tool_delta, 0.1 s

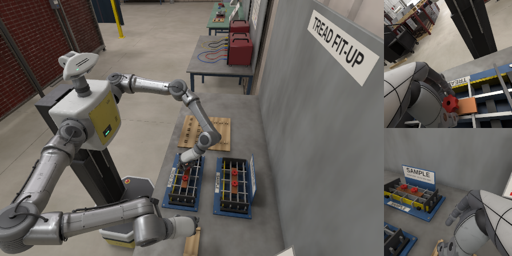R -42 807 364, 3 87 50, 100 0 -6, 21, tips 14 25 134, 17 77 136, 7 47 80, -11 43 71. L -52 897 696, 0 100 0, 97 0 24, 29, tips 15 -27 134, 26 -73 136, 7 -73 135, -11 -46 60. Base. Camera 959, -2 66 75, 100 3 0

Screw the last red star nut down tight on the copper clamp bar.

R500500500500500500501t500500500i501500500m500500500r500500499 L500501500499500458510t499504500i499493499m500495500r500502506 B500500500
